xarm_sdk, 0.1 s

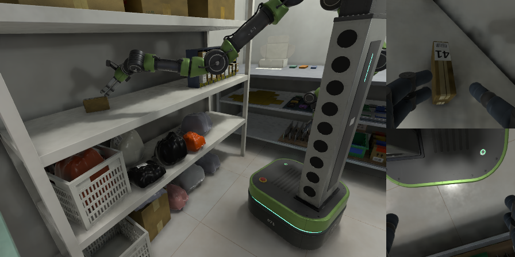R 32 -218 525, 0 0 -100, 100 0 0, 126, tips 0 -75 146, 12 74 147, -12 74 147. L 595 859 916, 41 67 -62, 90 -40 16, 45, tips 0 32 145, 12 -31 147, -12 -31 147. Base. Camera -426 1062 1114, 75 -52 -41, -59 -81 -6
right.set_servo_cartesian([31.6, -218.1, 525.0, -180.0, 0.1, 89.9])
right.set_gripper_position(850)
right.move_thumb(0.0, -74.9, 145.6)
right.move_index(11.5, 73.6, 146.7)
right.move_middle(-11.5, 73.6, 146.7)
left.set_servo_cartesian([594.9, 859.0, 915.7, 165.8, -50.2, 76.9])
left.set_gripper_position(305)
left.move_thumb(0.0, 31.8, 145.4)
left.move_index(11.5, -30.5, 146.7)
left.move_middle(-11.5, -30.5, 146.5)
base.move(0.0, 0.0, 0.0)

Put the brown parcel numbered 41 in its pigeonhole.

right.set_servo_cartesian([31.7, -218.2, 525.1, -180.0, 0.0, 89.9])
left.set_servo_cartesian([595.5, 859.3, 912.2, 165.8, -50.2, 76.9])
left.set_gripper_position(306)
left.move_thumb(0.0, 32.0, 145.4)
left.move_index(11.5, -31.0, 147.1)
left.move_middle(-11.5, -31.0, 147.0)
base.move(-0.1, -0.3, 0.0)
